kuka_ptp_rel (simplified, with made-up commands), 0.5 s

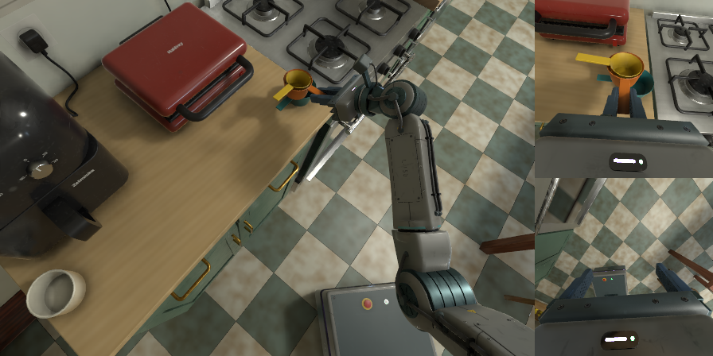R joints 48 0 68 0 -116 0, 726 -241 173, 0 0 -100, 0 -100 0, 110. L joints 26 1 80 -36 -67 -133, 743 366 99, 57 56 -60, 70 -71 0, 17. Torso joints 916. Camera 326 568 636, 36 -9 -93, -9 -99 7

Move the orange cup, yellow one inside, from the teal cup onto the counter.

R: PTP_REL {A1 0.14, A2 0.08, A3 -0.45, A4 0.10, A5 0.24, A6 -0.01}
L: PTP_REL {A1 -10.07, A2 9.38, A3 11.35, A4 4.20, A5 -5.34, A6 5.69}
L: GRIP(0.0)
